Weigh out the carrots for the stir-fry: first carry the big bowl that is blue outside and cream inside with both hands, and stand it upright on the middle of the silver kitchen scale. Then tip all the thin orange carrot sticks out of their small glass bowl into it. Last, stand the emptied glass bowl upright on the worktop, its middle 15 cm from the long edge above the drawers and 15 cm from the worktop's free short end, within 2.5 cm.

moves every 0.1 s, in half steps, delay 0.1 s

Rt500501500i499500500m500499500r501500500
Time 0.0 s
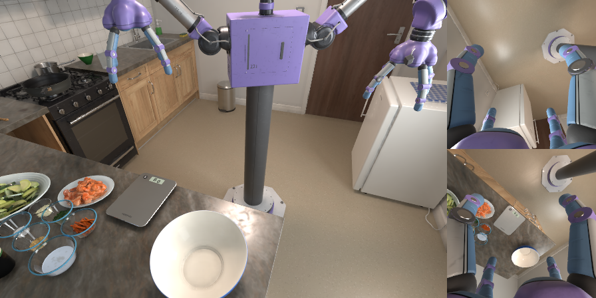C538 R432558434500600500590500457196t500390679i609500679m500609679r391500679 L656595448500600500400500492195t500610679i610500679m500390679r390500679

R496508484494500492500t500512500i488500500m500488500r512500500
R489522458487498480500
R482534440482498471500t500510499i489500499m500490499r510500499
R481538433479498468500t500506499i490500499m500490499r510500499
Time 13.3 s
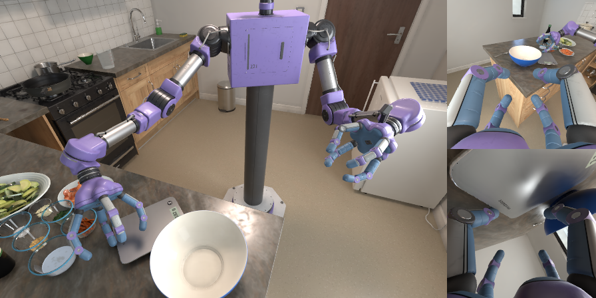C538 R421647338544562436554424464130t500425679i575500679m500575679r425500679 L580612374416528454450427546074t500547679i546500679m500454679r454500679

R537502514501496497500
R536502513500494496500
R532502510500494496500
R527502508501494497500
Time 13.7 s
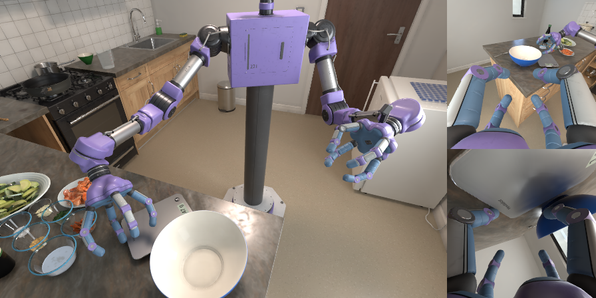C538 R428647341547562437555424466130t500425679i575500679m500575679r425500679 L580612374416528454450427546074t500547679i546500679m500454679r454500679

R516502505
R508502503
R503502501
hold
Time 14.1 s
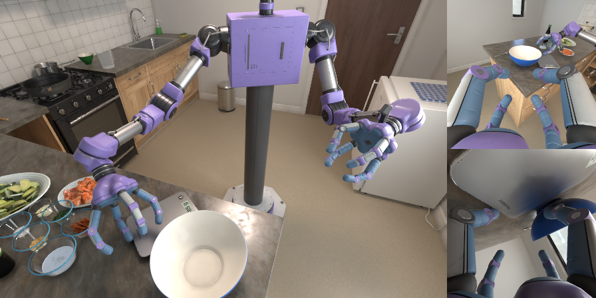C538 R432647343549562438556424467130t500426679i575500679m500575679r425500679 L580612374416528454450427546074t500547679i546500679m500454679r454500679

hold
hold
hold
R500500500
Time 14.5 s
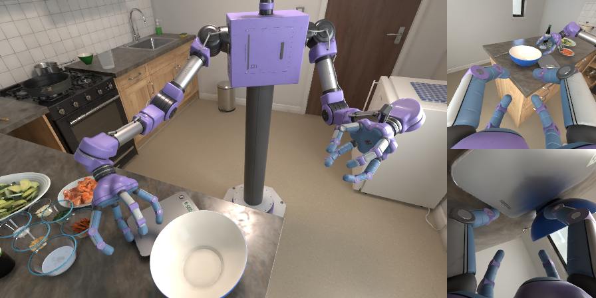C538 R432647343549562438555423467130t500426679i575500679m500575679r425500679 L580612374416528454450427546074t500547679i546500679m500454679r454500679

R510500502500498500500
R520500503500494500500
R530500505500490500500t500500499
R537500505499490498500
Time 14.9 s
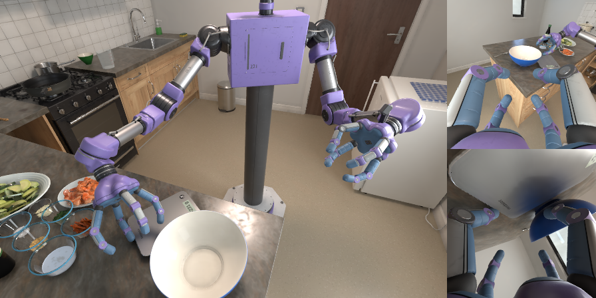C538 R434647343550562439556424468131t500425679i575500679m500575679r425500679 L580612373416528454450427546074t500547679i546500679m500454679r454500679

R539500505501488497500
R539502505502488499500t500501500
R539502505502486499500
R539502506501486497500
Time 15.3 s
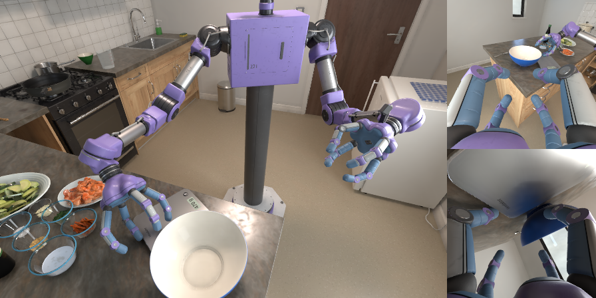C538 R441647344555562444559424473131t500424678i575500679m500575679r425500679 L580612373416528454450427546074t500547679i546500679m500454679r454500679

R539500505501486497500t500502501
R539500505501486497500
R535502502501486497500
R529502503501488497500
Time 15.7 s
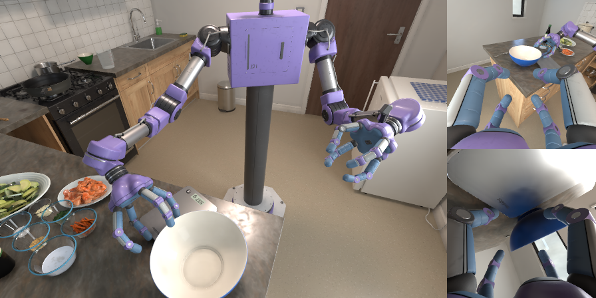C538 R449647345560562450562424480130t500425679i575500679m500575679r425500679 L580612374416528454450427546074t500547679i546500679m500454679r454500679

R519500501
hold
hold
hold
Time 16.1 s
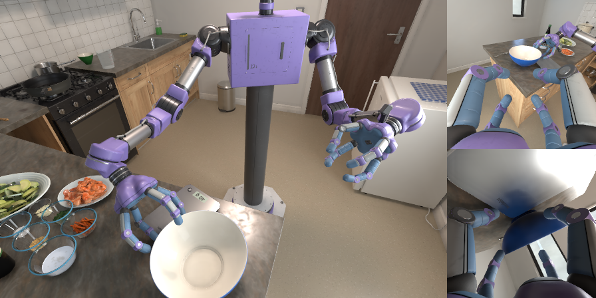C538 R453647346563562453562424483129t500426679i575500679m500575679r425500679 L580612374416528454450427546074t500547679i546500679m500454679r454500679

Rt500499500
hold
hold
R493500499t500512500i488500500m500488500r512500500 L483504489
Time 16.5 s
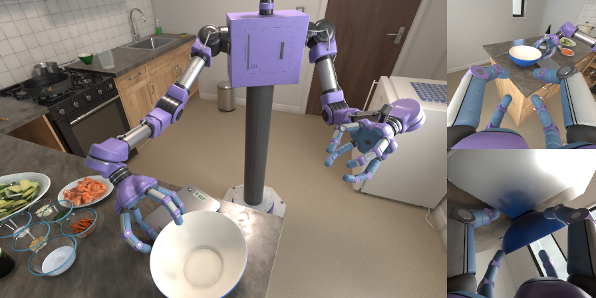C538 R453647346563562453562423483129t500426679i575500679m500575679r425500679 L580612374416528454450427546074t500547679i546500679m500454679r454500679

R486500499t500512500 L464508478500502500500
R481500499t500512500i488500500m500488500r512500500 L453510475
R483498498t500512500i488500500m500488500r512500500 L456510476498502501500
R481494499t500512500i488500500m500488500r512500500 L457510478498502501500
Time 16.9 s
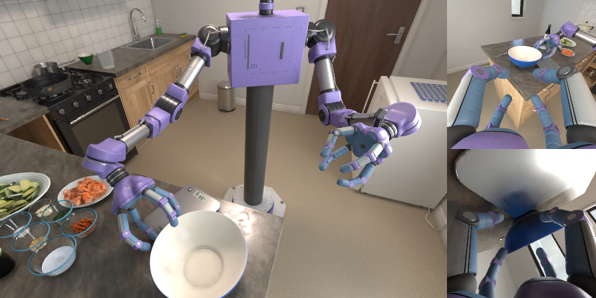C538 R450647346564562453562423483106t500438679i563500679m500564679r436500679 L574614370416528455450427547074t500547679i546500679m500454679r454500679

R477494499t500512500i488500500m500488500r512500500 L456510476
R472492499t500513500i487500500m500488500r512500500 L454508477499502498500
R471490497t500513500i487500500m500488500r512500500 L455508479497502499500
R470484495t500512500i487500500m500488500r512500500 L455510479497502499500
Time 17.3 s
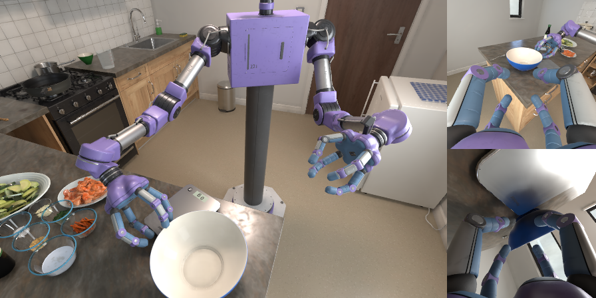C538 R446646345564561453562423483076t500454679i549500679m500549679r451500679 L565616365415528456451428549074t500547679i546500679m500454679r454500679

R470480495501502502500t500506500i494500500m500489500r511500500 L457510478499502498500
R473474492505504504500t500503500i494500500m500495500r505500500 L457508478
R477472487505506506500t500502499i497500499m500499499 L455510479500502500500
R487468480505508506500t500505498i492500497m500495498r505500498 L454510481499502498500
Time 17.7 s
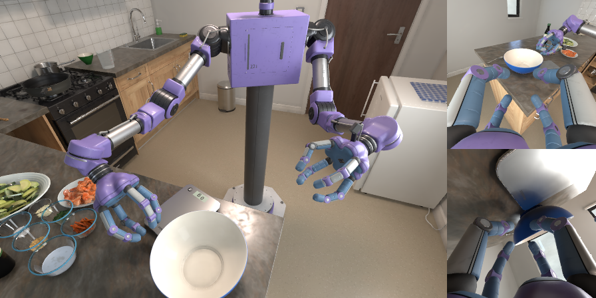C538 R440642344562563453562424481052t500465679i537500679m500536679r464500679 L555618360414528457452428550074t500547679i546500679m500454679r454500679

R494468476504510507500t500501500i498500500m500498500r502500500 L454510481499502498500
R498468474504510507500t500499501 L454510481
R499470473504508507500i502500501 L455510479499502498500
R503470471503508505500 L453510480
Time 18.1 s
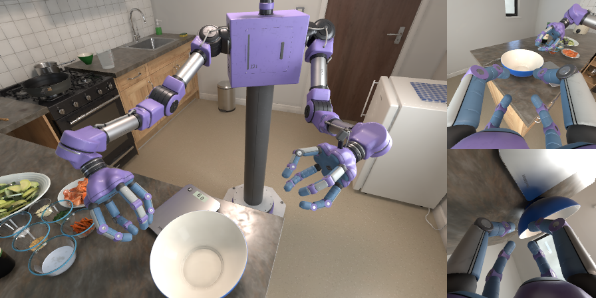C538 R437635339556567452564428475048t500467679i534500679m500534678r466500679 L545620356414528458452429551074t500547679i546500679m500454679r454500679

R507472471503510505500 L456510480498500496500
R511476469503510505500 L455512483498500496500
R515480467504510507500 L455512483
R519486467504510507500 L455512483501502497500
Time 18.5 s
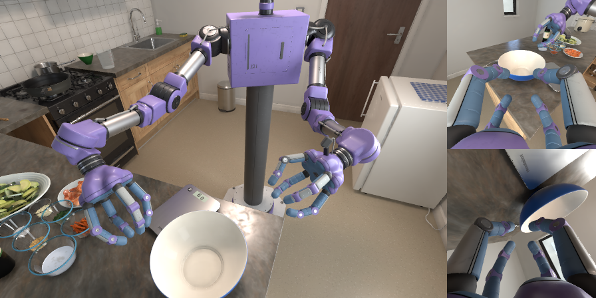C538 R439629333551570450565431469049t500466679i534500679m500535679r465500679 L535623352414529459451430553074t500547679i546500679m500454679r454500679

R523490467504512507500 L455516483500502496500
R523496467504512507500 L458520484
R524500469505512509500 L459524486500500496500
R521508475506512511500 L463528486499498494500
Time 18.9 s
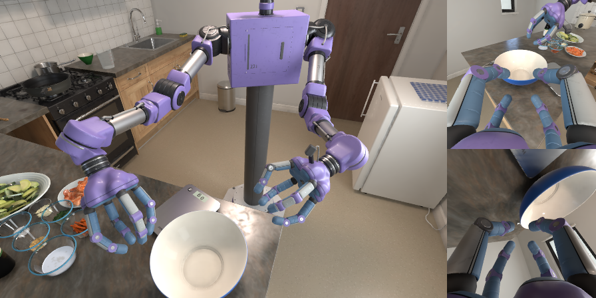C538 R443627326543574449566435462049t500466679i534500679m500535679r465500679 L526626348414531460451431553074t500547679i546500679m500454679r454500679

R518512482506512511500 L467532488499498494500
R509510491 L481522494
hold
hold
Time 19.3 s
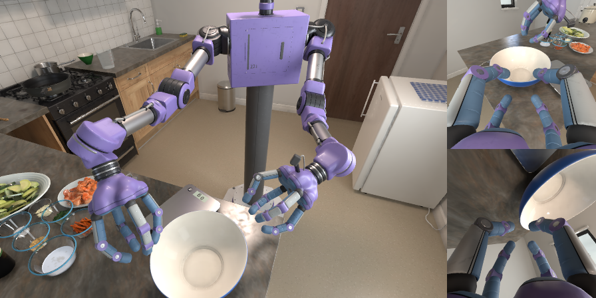C538 R446629322535578449566441455049t500466679i534500679m500535679r465500679 L519632346415534459448433553074t500547679i546500679m500454679r454500679

hold
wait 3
L497500499
hold
hold
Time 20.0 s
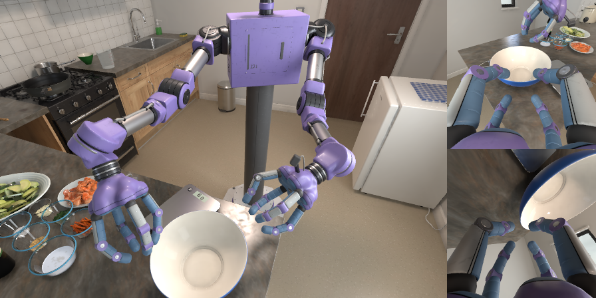C538 R446629322535578448566441455049t500466679i534500679m500535679r465500679 L519632346415534459448433553074t500547679i546500679m500454679r454500679

hold
R507522496t500503499i498500499m500498499r503500499
R512544493500502500500t500506497i493500497m500493497r508500497
R517554493t500502499i498500499m500498499r502500499
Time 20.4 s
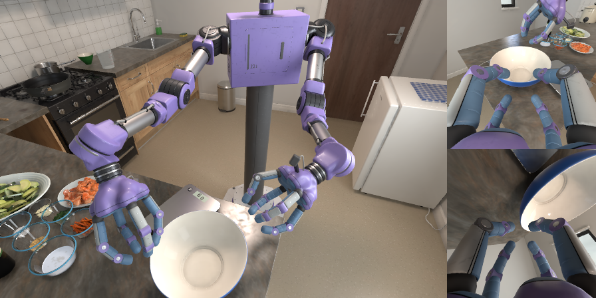C538 R447632322535578448566441454046t500468679i533500678m500534678r467500678 L519632346415534459448433553074t500547679i546500679m500454679r454500679

R517550493t500503499i495500498m500495498r505500498
R517546493t500501502i499500502m500499502r501500502
R515540494
R512532496t500502501i499500502m500499502r502500502
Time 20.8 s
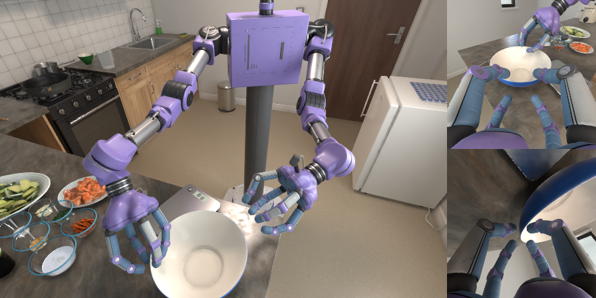C538 R450643320534578448566441454039t500471678i529500678m500530678r471500678 L519632346415534459448433553074t500547679i546500679m500454679r454500679

R510528497t500505500i496500500m500496500r505500500
Rt500505500i495500500m500495500r506500500
R502504499t500505500i495500500m500495500r506500500
Rt500505500i495500500m500495500r506500500
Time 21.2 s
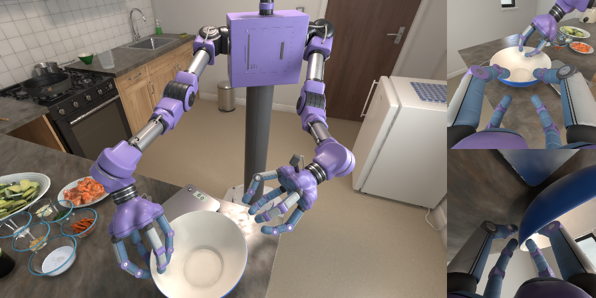C538 R452647320534578448566441454030t500476679i526500679m500526679r476500679 L519632346415534459448433553074t500547679i546500679m500454679r454500679

R500500500t500505500i495500500m500495500r506500500
Rt500501500i495500500m500495500r506500500
Rt500499499i495500500m500495500r501500499
Ri494500500m500495500
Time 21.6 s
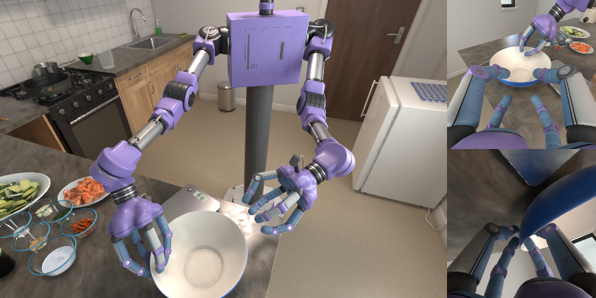C538 R452647320534578448566441454022t500479680i520500679m500520679r481500680 L519632346415534459448433553074t500547679i546500679m500454679r454500679

Ri494500500m500494500
Ri494500500m500494500
R504500498i494500499m500494499
R512500496i494500499m500494499
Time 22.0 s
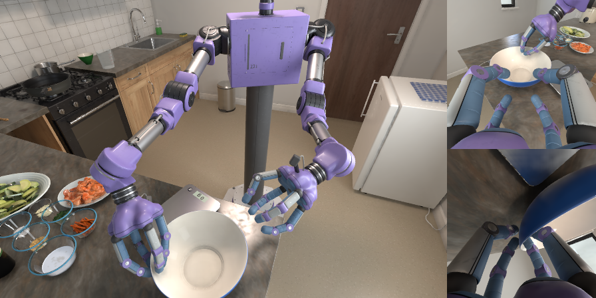C538 R452647320534578448566441454017t500478679i513500680m500514680r480500679 L519632346415534459448433553074t500547679i546500679m500454679r454500679

R518500495i494500499m500499499
R521500493500498500500t500504498i494501496m500494496r506501497
R518500495t500513493i482501487m501481488r519501489
R512500498t500521487i472501478m501470479r531501480
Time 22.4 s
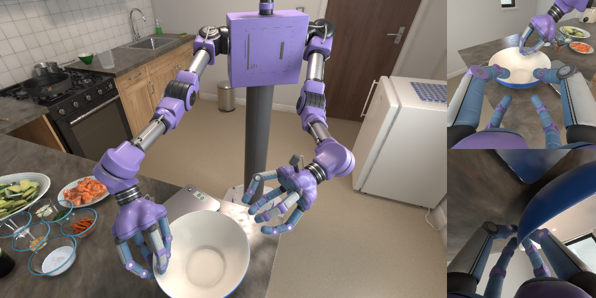C538 R455647318535578448566441455014t500477679i508499678m499511678r480499679 L519632346415534459448433553074t500547679i546500679m500454679r454500679

Rt500524486i469502476m501468476r532501478
Ri470502477
Rt500517490i477502483m501476483r525501485
Rt500515492i479502486m501478485r522501487 L497504499t500499500i499500500m500501500r501500500
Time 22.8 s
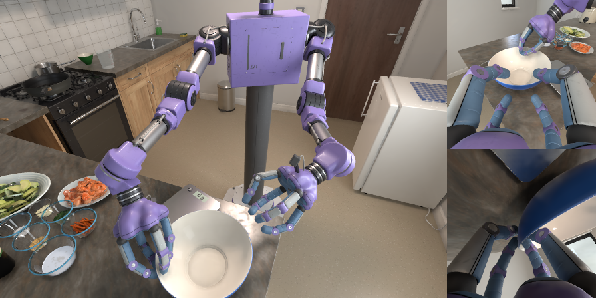C538 R456647318535578448566440455010t500479678i507498677m499509677r482499678 L519632346415534459448433553074t500547679i546500679m500454679r454500679

Rt500516491i477502484m501476484r524501486 L490520494t500496499i494500498m500506498r506500498
Rt500519489i474502481m501473481r527501483 L480536488t500499500i499500500m500501500r501500500
R502500499t500521487i471502478m501470478r530501480 L475544486498498501500t500497499i495500499m500505499r505500499
Rt500520488i473502480m501472480r528501482 L473544487498496501500t500500501i501500501m500499501r499500501
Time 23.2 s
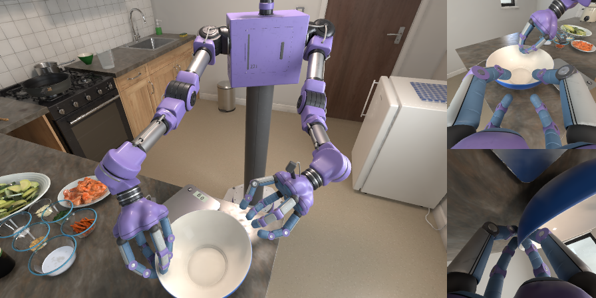C538 R456647318535578448566440455011t500479678i508498677m499509677r482499678 L516637344415534459448433553069t500545679i544500678m500456678r456500678

Rt500521487i471502478m501470478r529501480 L474542489500496500500
Rt500522486i470502477m501469476r531501479 L478534489499496498500t500496501i496500501m500504501r504500501
L483528489t500494500i495500500m500505500r505500500
L486524491t500493500i494500500m500506500r506500500
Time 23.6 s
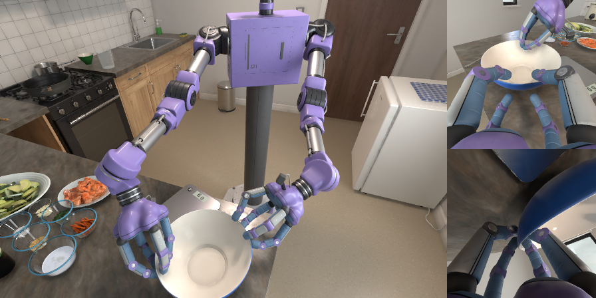C538 R456647318535578448566440455011t500479678i508498677m499509677r482499678 L511645342416533457447434553063t500542679i541500679m500459679r459500679

L493514495t500494500i494500500m500506500r506500500
Lt500497500i495500500m500505500r505500500
Lt500499499i494500500m500506500r506500500
Lt500500499i494500500m500506500r506500500
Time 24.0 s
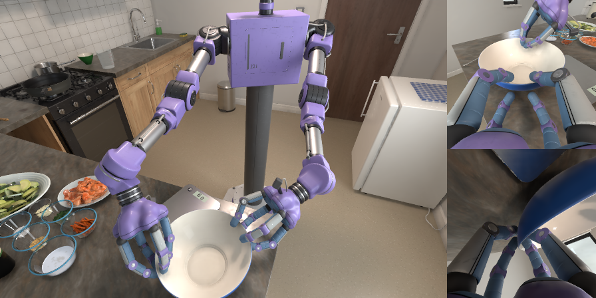C538 R456647318535578448566440455011t500479678i508498677m500509677r482499678 L509647341416533457446434552052t500537680i535500679m500465679r465500679

Li494500500m500506500r506500500
Li493500499m500506499r506500499
Li492499499m500506500r506500500
Li492499499m500505500r501500500
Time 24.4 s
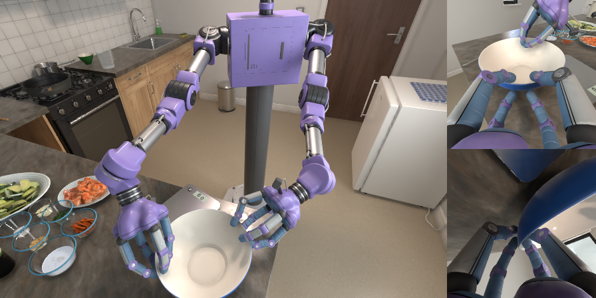C538 R456647318535578448566440455011t500479678i508498677m500509677r482499678 L509648341416534457446434552046t500538679i530501680m500473679r471500679

Li492499499m500500499r501500499
Li490498498m500499499
Li490498498
R503494501 L500492500i490498498
R501478502 L502476499i489498498
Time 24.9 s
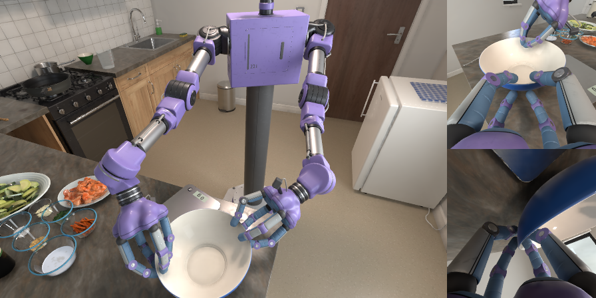C538 R456647318535578448566440455011t500479678i508498677m500509677r483499677 L509647341416534457446434553045t500537679i526502681m500473679r471500679

R497464508503504501500 L501462502501502502500i490498498
R492456520501508502500 L496454509501506502500i491499498
R491456530501510502500t500517490i473502480m501472480r526501483 L495456512498508501500t500495498i491499495m503511496r508501497
R487466543501512502500t500520488i470502477m500469477r528500481 L494466519498512501500t500486494i479499486m504524488r521501489
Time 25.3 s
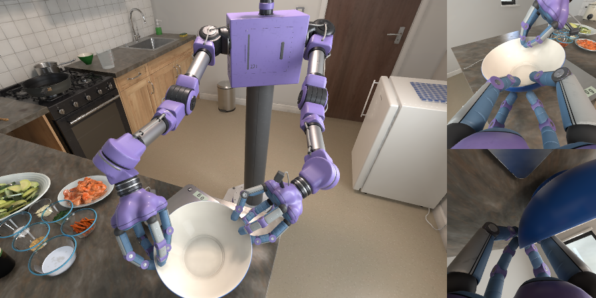C538 R455640321533578447565441452008t500481677i508498677m500509677r484500677 L509640342415534459448434553049t500537679i517501680m496468680r470499679

R484480556500514500500 L492478524498514501500t500478489i469499477m504535479r533501481
R481492567502516499500 L490486528498516501500t500479489i468498476m505537477r534502479
R478498575502518499500 L488490533499518503500t500483491i470496478m506534479r530504482
R478500582502520499500 L487492539497520504500t500485492r528507484
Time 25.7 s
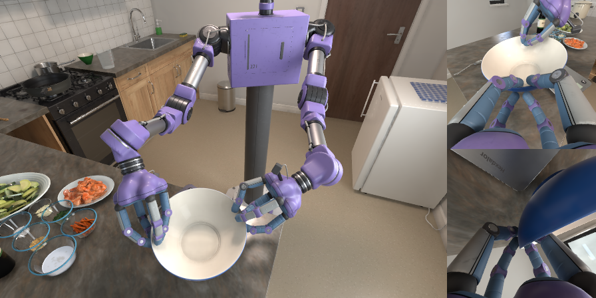C538 R451636333527578443559440446008t500481677i508498677m500509677r484500677 L508637348412536469453434558034t500527675i511505676m493473678r477493675

R478502586502520499500 L486492541497522506500i472494479
R478502586503520501500 L484494542497522506500r527508484
R479504585504520500500 L483494541497522506500
R478504586504520498500 L479494542497522506500
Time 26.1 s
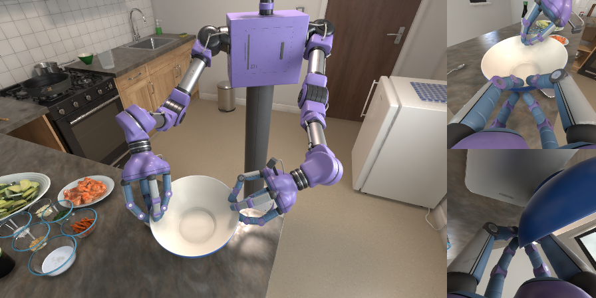C538 R447636351517578440551440438008t500481677i508498677m500509677r484500677 L505637357409537483462434564033t500527675i511505676m493474678r477493675

R478502586504522498500 L479494541497522506500
R479504585504520498500 L479496542497520508500
R484508576503518501500 L480502540499518507500
R486516564504514500500 L481508533499516507500i472493479m508532480r527509484
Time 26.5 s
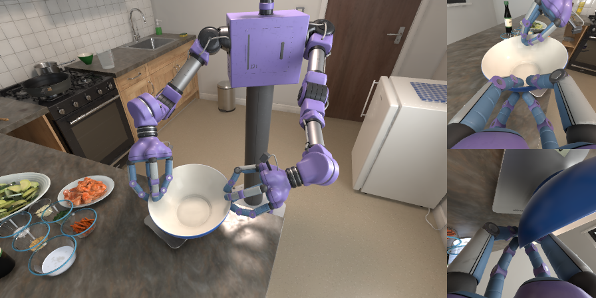C538 R442636369509578437540440431008t500481677i508498677m500509677r484500677 L501638366407537497472434569033t500527675i511505676m493474678r477493675

R489524540504508498500 L486516521497510508500
R493528517 L491522514
R497520504 L495514507
Li472490479m508531481r526511485
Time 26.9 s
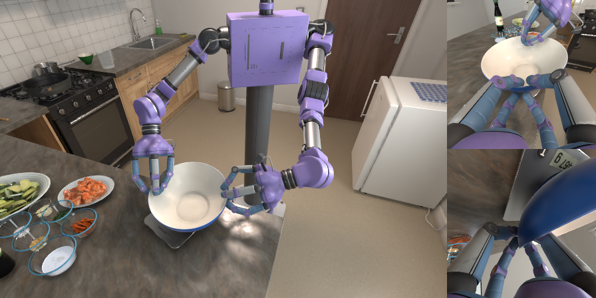C538 R440640376505577437536440429009t500481677i508498677m500509677r484500677 L498641370407537502476434571033t500527675i511507676m494475677r478494675

hold
R499508498
Lt500486492i472492480m506530482r525509486
L497506504t500493497i486496492m504515493r512504495
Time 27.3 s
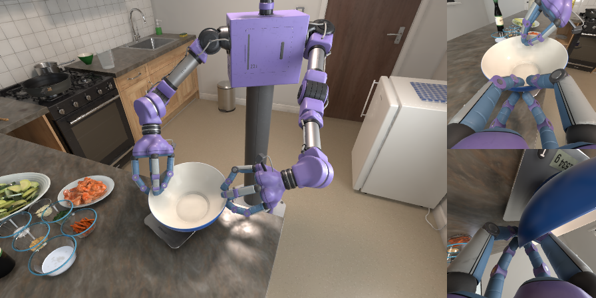C538 R440640376505577437536439429009t500481677i508498677m500509677r484500677 L498641370407537502476434571033t500527675i511507676m494475677r478494675

Rt500521487r528498481 Lt500501500i500499500m500499500r500500501
Lt500502500i502500500m500497500r498500500
Lt500504500i504499500m501495500r496501500
Lt500512501i519497500m503487500r487504501
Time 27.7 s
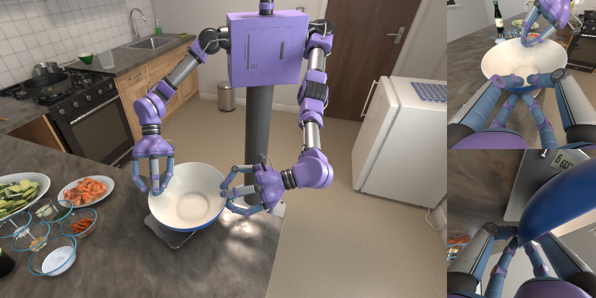C538 R440640376505577437536440429009t500481677i508498677m500509677r484500677 L498641370406535502477434572037t500530676i513508677m493473677r477492675

Lt500516502i528495500m505487501r483505503
L502506499t500513503i523495502m505491502r486505504
Lt500503501i512496502r494504502
R498506501502500499500 L506494499t500495501m502499501
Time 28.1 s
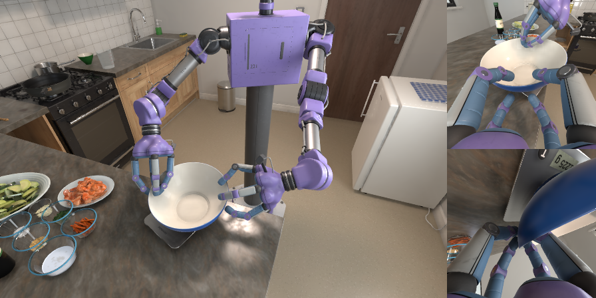C538 R440640376506577437536440429009t500481677i508498677m500509677r484500677 L498642370406534502478434572066t500546678i538502678m498460678r460498678

R498508505496500497500 L515480499r500501500
R496510509492500497500 L526466498
R496510509492500497500 L532454497
R496508509492500497500 L539446497
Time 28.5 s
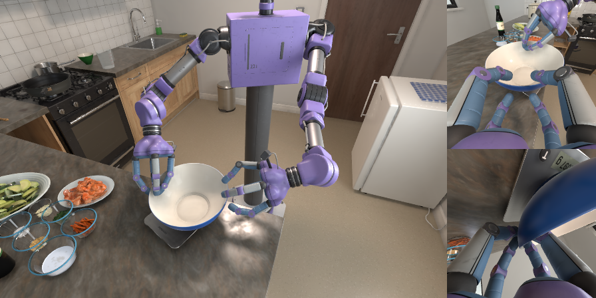C538 R440641377506574433535435433009t500481677i508498677m500509677r484500677 L502636370406534502478434572061t500540679i540501678m500460679r460500678

R496506509492500497500 L546434498
R491504505495498498500 L563438499
R485498497 L580452497501502502500
R477496490503498501500 L592472499
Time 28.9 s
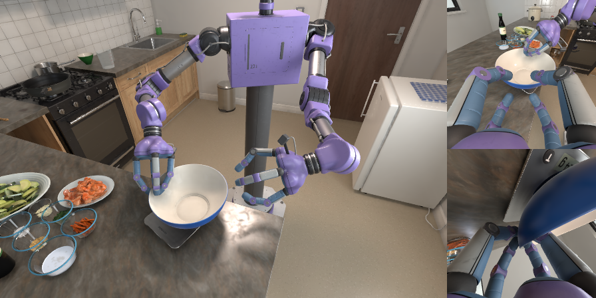C538 R439642378508569428535430437008t500481677i508498677m500509677r484500677 L513624369406534502477434572061t500540679i540501678m500460679r460500678

R472498485503498501500 L598488502
R469498485503498501500t500521486r527497482 L600496506
R475498486502498499500 L600500506
R482498491 L574500504
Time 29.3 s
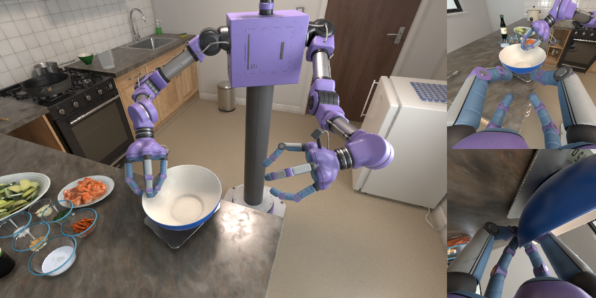C538 R434642375510569429536431438008t500481677i508498677m500509677r484500677 L534621370406533502478434571061t500540679i540501678m500460679r460500678

L533502503
L504500500500502500500
hold
hold
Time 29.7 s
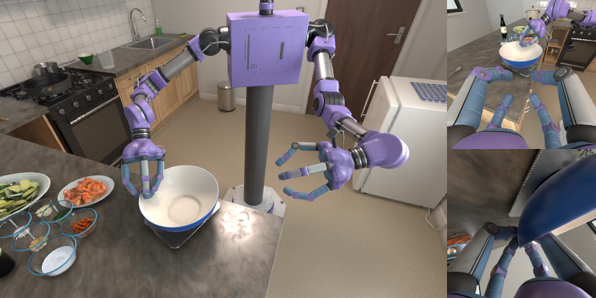C538 R432642375511569429536430438008t500481677i508498677m500509677r485500677 L541621370406533503479434572061t500540679i540501678m500460679r460500678

R498502501
R499508498t500516490i476502483m500476483r520498487 L498500501
Rt500506497i491501495m500491495r507499496
R500504500503500501500t500499500i501500500m500501500r499500500
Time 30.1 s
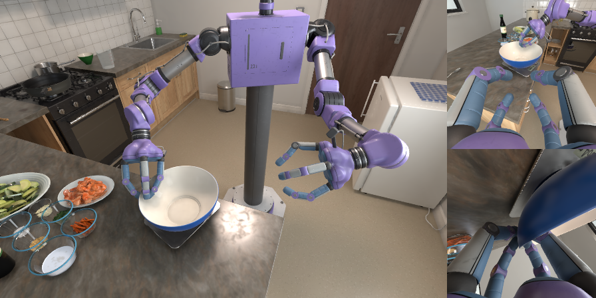C538 R432643374511569429536430438009t500480677i508498677m500509677r484500677 L541621370406533503479434572061t500540679i540501678m500460679r460500678

Rt500497500i503500500m500503500r497500500
Rt500496500i504500500m500505500r495500500
Rt500489500i516501500m500515500r488500501
Rt500492501i516502501m499516501r487499502
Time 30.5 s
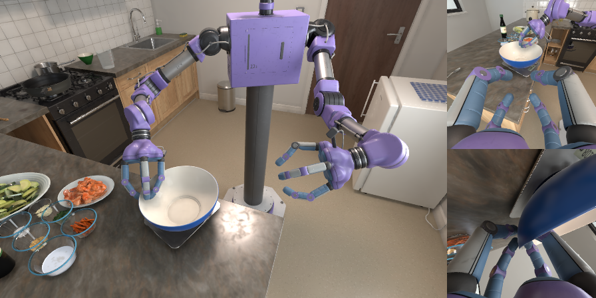C538 R432643374511570429537431437018t500476678i512498678m501513678r480500677 L541621370406533503479434572061t500540679i540501678m500460679r460500678

Rt500498501i513502501r492500502
R500496500r498500501 L507500501
R494478505r501500500 L542500503
R489460513500502500500t500494500i508500500m500507500r495500500 L581502507
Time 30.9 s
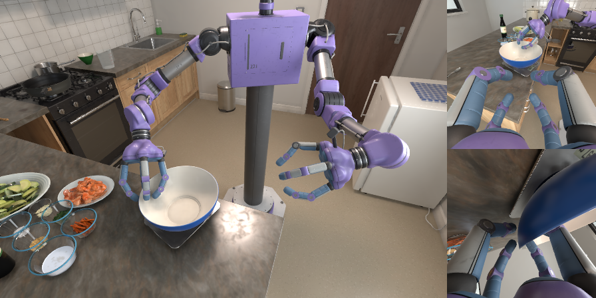C538 R432643375510570429537431437037t500471679i527500678m500528679r471500679 L543621370406533503479434572061t500540679i540501678m500460679r460500678

R488450515500512500500t500482500i519500500m500519500r483500500 L601502512
R489450513501520502500t500472499i530500500m500529500r471500500 L601502512
R485452506504520507500t500471499i530500500m500530500r470500500 L600502513500500500500
R482454496507514512500t500482500i520500500 L593500514
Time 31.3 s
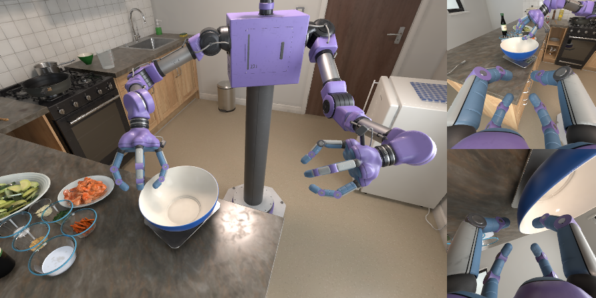C538 R429632377503570429531432434083t500448679i550500679m500550679r450500679 L563621373406533502478434572061t500540679i540501678m500460679r460500678

R485462481507506514500 L559500509
R490470464509502513500 L520500503502500499500
R497478452510498511500r499500500
R509482443510496511500
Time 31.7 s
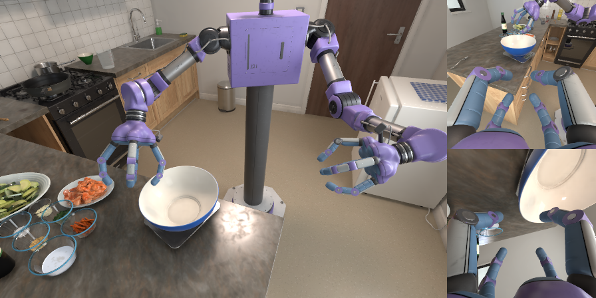C538 R426625373494574433534439429110t500435679i564500679m500565679r435500679 L573621374406534502478433571061t500540679i540501678m500460679r460500678

R518486441512496510500
R527490436514498509500
R538492430516498509500
R549492429521498509500
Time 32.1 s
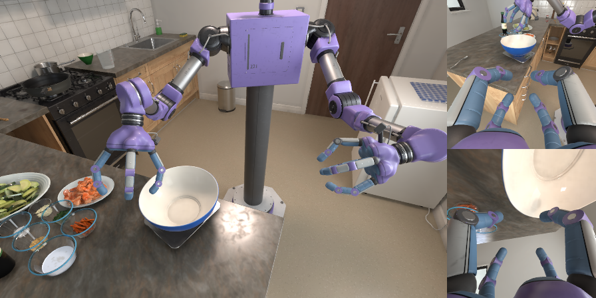C538 R429622360491580440539448424110t500435679i564500679m500565679r435500679 L573621374406534502478433571061t500540679i540501678m500460679r460500678

R566490429523498510500
R582490432525498514500
R596492442526500516500
R603494455525504516500
